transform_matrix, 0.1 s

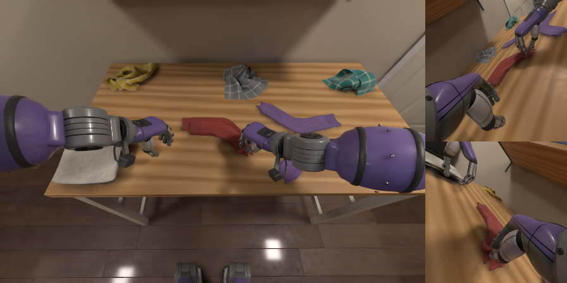R 449 -106 819, 21 15 -97, 77 58 26, 0, tips 15 37 125, 22 52 126, 4 52 127, -13 47 122. L 419 150 862, 1 -1 -100, -82 57 -1, 32, tips 15 -23 124, 21 -70 125, 4 -70 125, -13 -70 121. Base. Head 0 57. Camera 153 0 1307, 54 0 -84, 0 -100 0
right matrix: -0.598 0.773 0.210 0.449 0.801 0.579 0.152 -0.106 -0.004 0.259 -0.966 0.819; gripper: 0.000; thumb: 0.015 0.037 0.125; index: 0.022 0.052 0.126; middle: 0.004 0.052 0.127; ring: -0.013 0.047 0.122
left matrix: -0.575 -0.818 0.006 0.419 -0.818 0.575 -0.005 0.150 0.001 -0.008 -1.000 0.862; gripper: 0.032; thumb: 0.015 -0.023 0.124; index: 0.021 -0.070 0.125; middle: 0.004 -0.070 0.125; ring: -0.013 -0.070 0.121
base: 0.000 0.000 0.000
head: -0.001 0.999

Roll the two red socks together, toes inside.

right matrix: -0.598 0.783 0.171 0.451 0.801 0.585 0.126 -0.106 -0.001 0.213 -0.977 0.823; thumb: 0.016 0.054 0.120; index: 0.020 0.042 0.122; middle: 0.004 0.045 0.123; ring: -0.012 0.047 0.122
left matrix: -0.575 -0.818 0.005 0.419 -0.818 0.575 -0.005 0.150 0.001 -0.007 -1.000 0.862; thumb: 0.015 -0.024 0.124
